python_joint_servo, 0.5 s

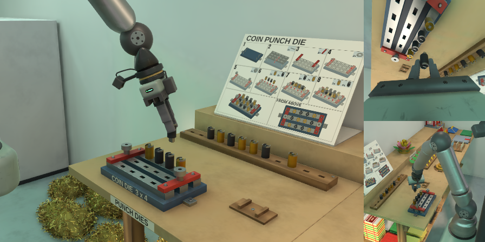R joints 0 21 -31 126 4 16 23, 447 -244 136, 23 -30 -93, 80 60 0, 22. Torso joints 474. Base. Camera -116 -861 405, 67 69 -29, 72 -69 1
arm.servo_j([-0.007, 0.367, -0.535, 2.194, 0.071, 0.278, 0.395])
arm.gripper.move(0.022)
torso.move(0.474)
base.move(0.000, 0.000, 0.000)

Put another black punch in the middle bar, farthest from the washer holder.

arm.servo_j([-0.223, 0.335, -0.649, 2.459, 0.019, 0.085, 0.541])
arm.gripper.move(0.000)
